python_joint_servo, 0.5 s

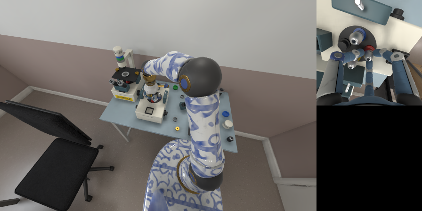R joints -31 29 9 96 -9 54 -118, 454 289 138, 6 -2 -100, -95 30 -6, 24, tips 0 -22 144, 16 9 144, -17 10 144. Torso joints 463. Base. Camera 10 165 716, 55 11 -83, 19 -98 0
arm.servo_j([-0.536, 0.504, 0.164, 1.671, -0.164, 0.950, -2.068])
arm.gripper.move(0.024)
arm.move_thumb(0.000, -0.022, 0.144)
arm.move_index(0.016, 0.009, 0.144)
arm.move_middle(-0.017, 0.010, 0.144)
torso.move(0.463)
base.move(0.000, 0.000, 0.000)

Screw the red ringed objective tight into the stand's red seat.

arm.servo_j([-0.468, 0.535, 0.223, 1.623, -0.133, 0.999, -2.256])
arm.gripper.move(0.029)
arm.move_thumb(0.000, -0.023, 0.145)
arm.move_index(0.020, 0.011, 0.145)
arm.move_middle(-0.020, 0.011, 0.145)
